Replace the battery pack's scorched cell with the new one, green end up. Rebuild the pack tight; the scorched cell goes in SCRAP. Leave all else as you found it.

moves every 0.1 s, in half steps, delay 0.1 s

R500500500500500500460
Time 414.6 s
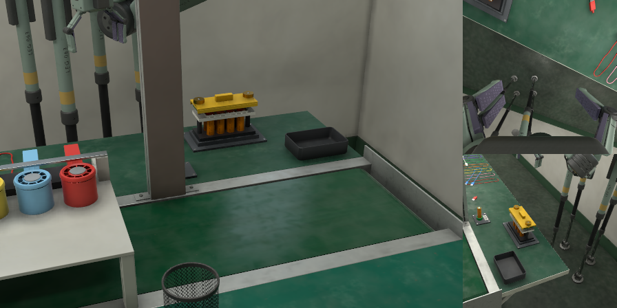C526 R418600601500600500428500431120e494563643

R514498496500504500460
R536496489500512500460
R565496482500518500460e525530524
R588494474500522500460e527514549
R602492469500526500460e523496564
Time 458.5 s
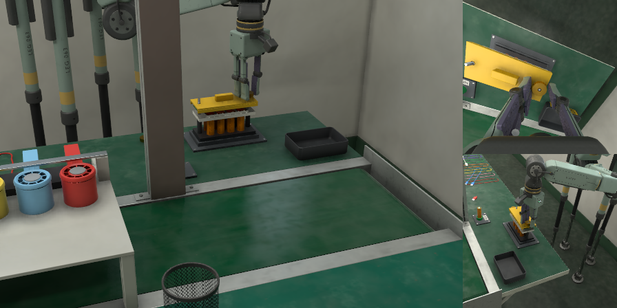C526 R510624594500600500589500546031e508580683

R500500500500618500500e498490497
R501500497502618499500
R502500499500618500500
R500500500500618500500e498494501
R500500500500618500500
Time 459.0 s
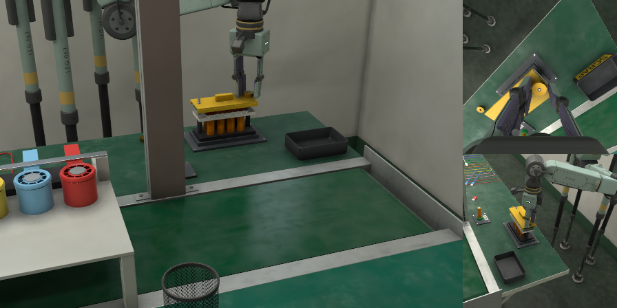C526 R510624594500600500581500441031e508580682

R497498499500620500500
R499502498500618500500e498494501
R500502500500618500500
R498498501500618500500
R499500498500618500500e499494498
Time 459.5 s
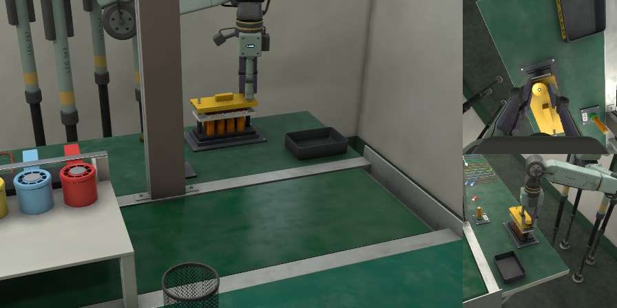C526 R510624594500600500482500402031e509581682

R500500500500618500500e497486502
R498498501500620500500
R500502500500620500500
R500502500500612500486
R498500501500570500500
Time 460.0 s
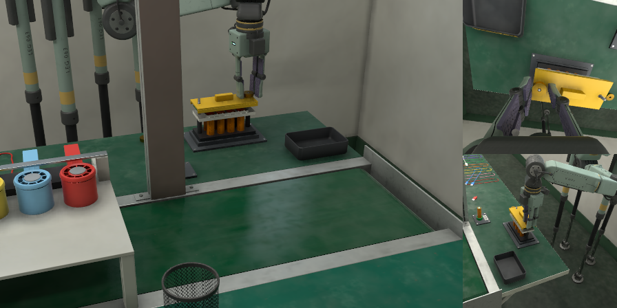C526 R510624594500600500404500471031e509583682

R500500500
hold
hold
hold
R500500500501500497491
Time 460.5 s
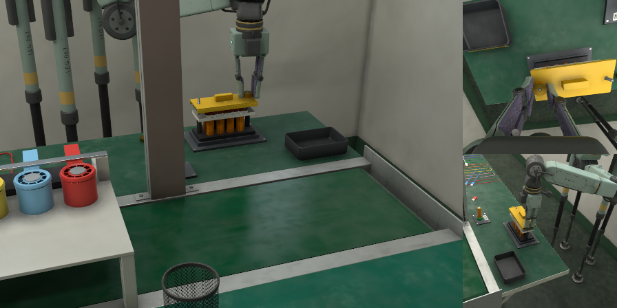C526 R510624594500600500402500481024e509584682

hold
R500500500500500500500
hold
hold
R500500500500450500500
R500500500500400500500
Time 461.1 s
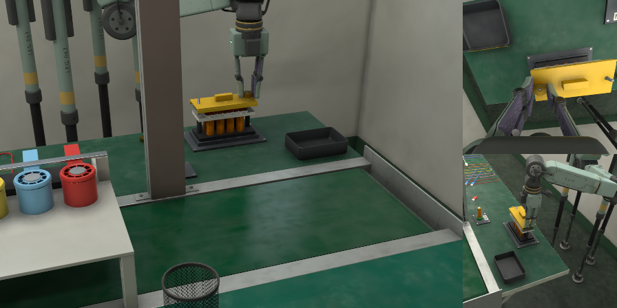C526 R510624594500600500402500481023e509583682

R502500499500386500500
R502500499500382500500
R502500499500382500500
R502500499500384500500
R502500499500380500500
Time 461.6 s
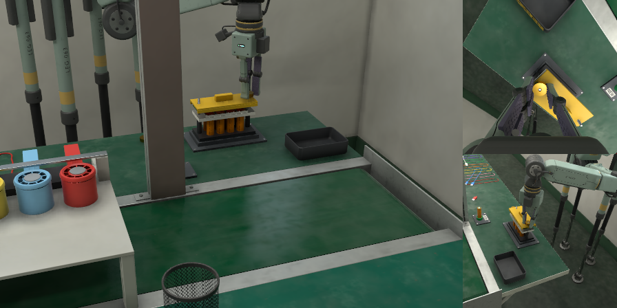C526 R510624594500600500476500403023e507576683

R500500500500382500500
R501500502500382500500e487462506
R501500502500382500500e489470505
R501500502500384500500e498496501
R500500500500380500500
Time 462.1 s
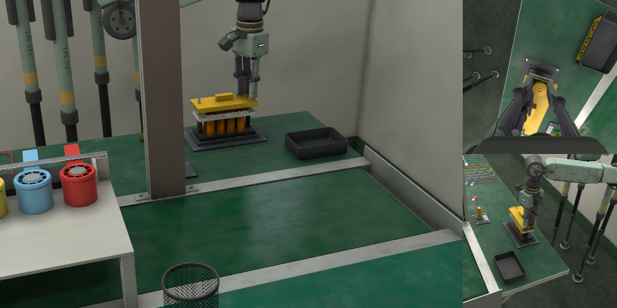C526 R510624594500600500568500427023e505569683

R500500500500382500500e503506501
R501500502499384498500
R501500502500380500500e499498503
R501500502500382500500e501504502
R500500500500382500500e498498501
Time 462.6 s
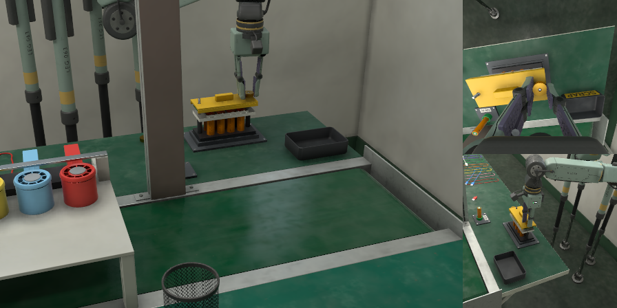C526 R510624594500600500591500540023e505569684

R500500500500382500500e502504499
R498500501500380500500
R498500501500382500500e502504499
R498500501500380500500e502504499
R500500500500382500500e502504499
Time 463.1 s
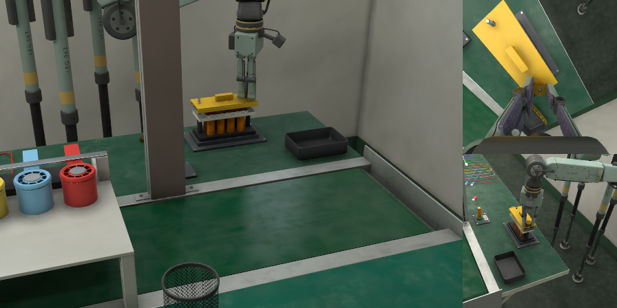C526 R510624594500600500504500600023e505570684

R498500501500382500500e500502500
R498500501500382500500
R497500499500384500500
R499500498500392500510e487468499
R500500500500430500508
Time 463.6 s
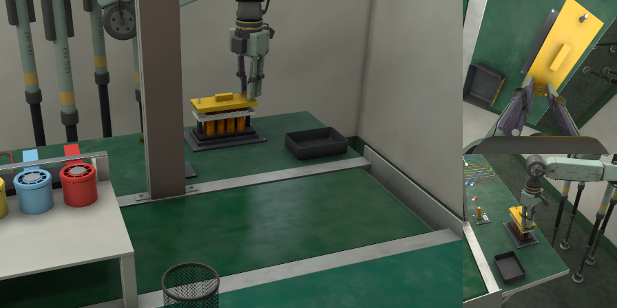C526 R510624594500600500413500549023e503565684

R500500500500474500500
hold
R500498500500508500500
R500498500500550500500
R500500500500594500500
